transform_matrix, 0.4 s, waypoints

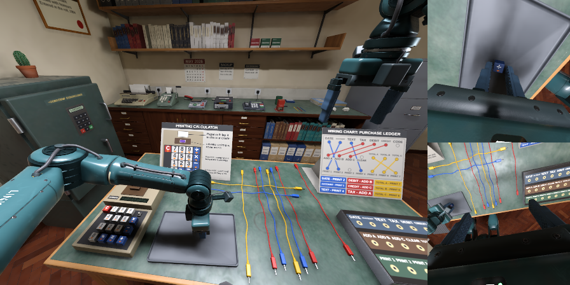R 463 -295 1197, 0 0 -100, 0 -100 0, 110. L 378 61 830, 0 0 -100, -99 -13 0, 27. Base. Camera 119 6 1318, 86 6 -51, 7 -100 0
right matrix: 1.000 -0.001 0.001 0.463 -0.001 -1.000 0.001 -0.295 0.001 -0.001 -1.000 1.197; gripper: 0.110
left matrix: 0.129 -0.992 0.002 0.378 -0.992 -0.129 -0.005 0.061 0.005 -0.002 -1.000 0.830; gripper: 0.027
base: 0.000 0.000 0.000

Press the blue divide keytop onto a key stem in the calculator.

right matrix: 1.000 -0.001 0.001 0.462 -0.001 -1.000 0.001 -0.295 0.001 -0.001 -1.000 1.197
left matrix: 0.129 -0.992 0.003 0.378 -0.992 -0.129 -0.005 0.061 0.006 -0.003 -1.000 0.828; gripper: 0.012
